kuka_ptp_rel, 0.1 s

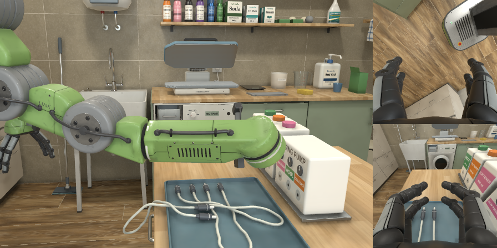R joints 93 16 42 34 119 -133 46, 284 -665 139, 92 19 -34, 21 -98 0, 27, tips 18 -21 147, 18 21 147, -18 21 147, -18 -22 147. L joints -40 -4 37 85 107 162 116, 385 -57 36, 0 0 -100, -86 51 0, 126, tips 18 74 147, 18 -74 147, -18 -74 147, -18 74 147. Torso joints 761. Base. Camera -502 -624 400, 96 7 -26, 8 -100 1

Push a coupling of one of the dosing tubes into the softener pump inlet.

R: PTP_REL {A1 0.01, A2 0.16, A3 -0.34, A4 -0.09, A5 -0.16, A6 0.14, A7 -0.36}
R: GRIP(27.1)
